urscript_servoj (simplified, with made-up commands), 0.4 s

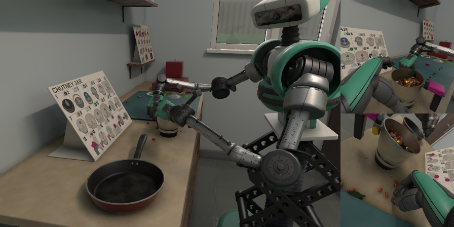R joints 56 23 -32 65 74 -88 -70, 581 -144 818, 0 0 -100, 3 100 0, 0, tips 15 38 124, 16 56 126, 6 44 74, -10 40 66, -21 39 59. L joints 22 36 -23 113 83 -41 4, 489 26 924, -3 -80 -60, -85 34 -40, 96, tips 15 21 118, 21 -115 119, 4 -115 120, -12 -116 117, -27 -110 98. Torso joints 225. Base. Camera 342 967 1244, 15 -94 -32, -99 -17 3
right: servoj([0.9860, 0.4052, -0.5590, 1.1265, 1.2907, -1.5313, -1.2131])
right: rq_move(255)
right: set_thumb([0.015, 0.038, 0.124])
right: set_index([0.016, 0.056, 0.126])
right: set_middle([0.006, 0.044, 0.074])
right: set_ring([-0.010, 0.040, 0.066])
right: set_little([-0.021, 0.039, 0.059])
left: servoj([0.3856, 0.6244, -0.4027, 1.9680, 1.4419, -0.7156, 0.0657])
left: rq_move(0)
left: set_thumb([0.015, 0.021, 0.118])
left: set_index([0.021, -0.115, 0.119])
left: set_middle([0.004, -0.115, 0.120])
left: set_ring([-0.012, -0.116, 0.117])
left: set_little([-0.027, -0.110, 0.098])
set_torso([0.225])
set_base([0.000, 0.000, 0.0000])

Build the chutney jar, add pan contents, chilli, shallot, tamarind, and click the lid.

right: set_thumb([0.015, 0.037, 0.124])
right: set_middle([0.006, 0.044, 0.075])
left: servoj([0.2232, 0.5682, -0.3560, 1.9743, 1.4315, -0.5593, 0.1993])
left: set_thumb([0.016, 0.022, 0.117])
left: set_middle([0.004, -0.116, 0.120])
left: set_little([-0.028, -0.113, 0.095])
set_base([0.000, 0.000, -0.0004])
